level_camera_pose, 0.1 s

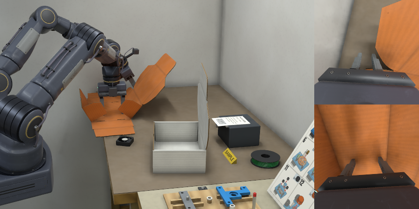R -183 594 1664, 0 100 0, 98 0 20, 70. L -102 560 1919, 45 85 27, 29 15 -95, 30. Base. Camera 1459, 0 32 95, 100 0 0
R454649666500600500598500520070 L474640730545585527529515405030 B500500500

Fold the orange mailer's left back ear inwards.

R454650666500600500598500520070
